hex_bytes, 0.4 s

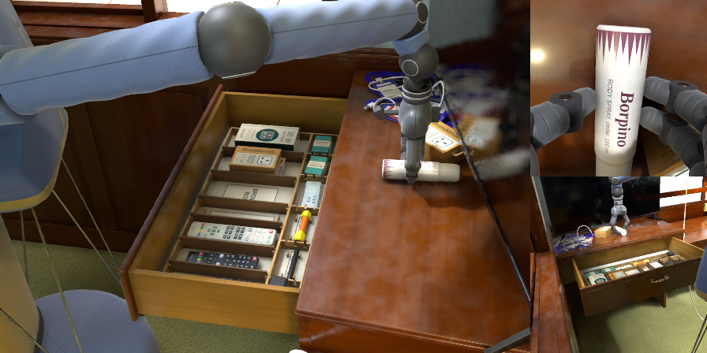R 266 940 1242, 1 100 0, 18 0 98, 38, tips 0 -31 176, 15 30 177, -15 30 178. Base. Camera 1823, -4 61 79, 100 7 0

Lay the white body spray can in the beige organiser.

96E80E7F9800800800D96800800800800800800800800800800800800
